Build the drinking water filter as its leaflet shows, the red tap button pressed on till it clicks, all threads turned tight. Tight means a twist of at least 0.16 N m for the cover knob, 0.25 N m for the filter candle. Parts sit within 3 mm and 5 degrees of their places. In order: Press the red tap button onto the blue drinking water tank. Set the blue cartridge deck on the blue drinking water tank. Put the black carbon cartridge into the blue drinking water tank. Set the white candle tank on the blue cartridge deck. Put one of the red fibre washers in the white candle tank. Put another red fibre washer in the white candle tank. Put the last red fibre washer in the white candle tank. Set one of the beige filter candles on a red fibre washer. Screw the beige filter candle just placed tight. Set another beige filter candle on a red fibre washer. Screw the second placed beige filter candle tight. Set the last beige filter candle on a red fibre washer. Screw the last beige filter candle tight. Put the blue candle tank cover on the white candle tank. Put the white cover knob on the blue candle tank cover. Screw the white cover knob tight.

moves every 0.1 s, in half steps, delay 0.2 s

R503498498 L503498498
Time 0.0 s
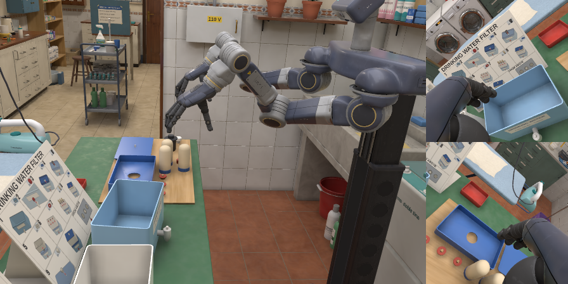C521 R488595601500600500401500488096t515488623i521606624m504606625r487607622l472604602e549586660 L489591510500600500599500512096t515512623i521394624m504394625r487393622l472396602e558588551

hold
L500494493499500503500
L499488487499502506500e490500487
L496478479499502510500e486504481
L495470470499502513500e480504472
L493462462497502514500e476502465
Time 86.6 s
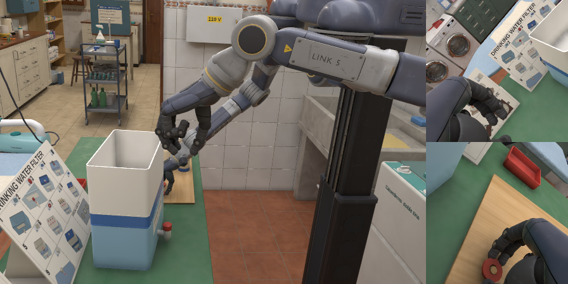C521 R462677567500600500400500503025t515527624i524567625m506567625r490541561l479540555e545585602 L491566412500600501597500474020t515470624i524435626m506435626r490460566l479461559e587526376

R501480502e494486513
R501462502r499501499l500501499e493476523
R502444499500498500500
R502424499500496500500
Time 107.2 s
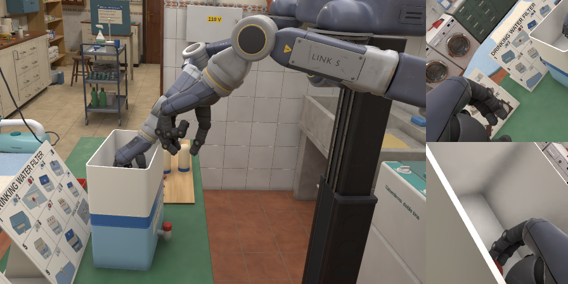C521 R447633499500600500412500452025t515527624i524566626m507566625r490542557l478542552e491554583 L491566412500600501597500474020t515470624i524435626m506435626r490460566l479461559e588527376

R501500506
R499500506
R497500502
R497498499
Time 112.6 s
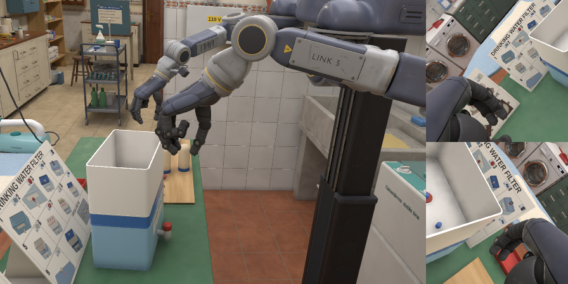C521 R452600552501600504415503448042t515519625i524575626m507575626r490540566l479539559e524529621 L491566412500600501597500474020t515470624i524435626m506435626r490460566l479461559e588527376

R512532606502498499500e559522515
R512530606e557526512
R514532605503498501500e551536506
R511538597e539538502
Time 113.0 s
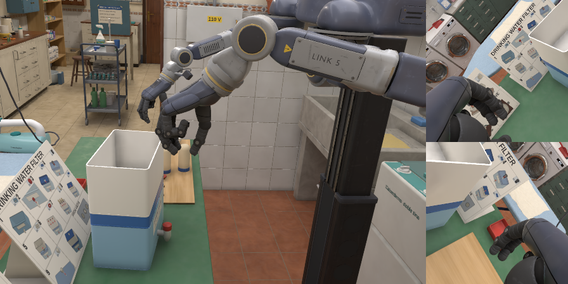C521 R454608578501600505415504448042t515519625i524575626m507575626r490540566l479539559e539532626 L491566412500600501597500474020t515470624i524435626m506435626r490460566l479461559e587527376

R510548584503498501500
R507568557
R506586532503498498500
R503600512e485558483
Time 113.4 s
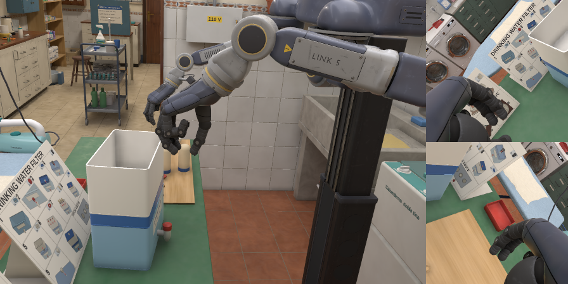C521 R456618598501600507415504447042t515519625i524575626m507575626r490540566l479539559e548541626 L491566412500600501597500474020t515470624i524435626m506435626r490460566l479461559e587527376

R501608502503498501500e482562478
R502610499503498501500e483568473
R503610498503498501500e482570467
R502604499e481568462
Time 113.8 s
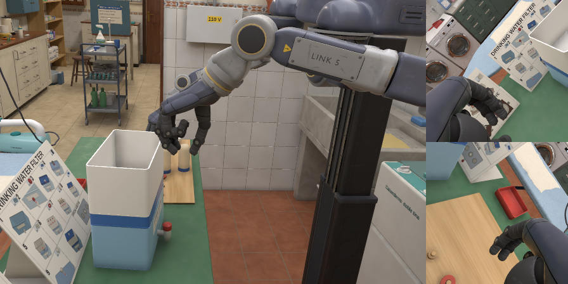C521 R456641601502600508416506446042t515519625i524575626m507575626r490540566l479539559e546554623 L490566412500600501597500474020t515470624i524435626m506435626r490460566l479461559e587527376

R502594499503500501500e480562461
R502570499e484546467
R502544499e488528477
R503520501
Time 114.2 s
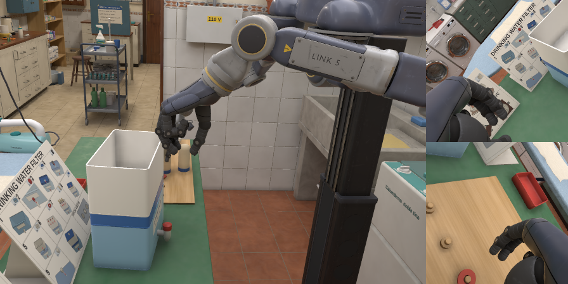C521 R457664601502600509417507445042t515519625i524575626m507575626r490540566l479539559e542569614 L491566412500600501597500474020t515470624i524435626m506435626r490460566l479461559e587527376

R503504501501498502500
hold
hold
hold
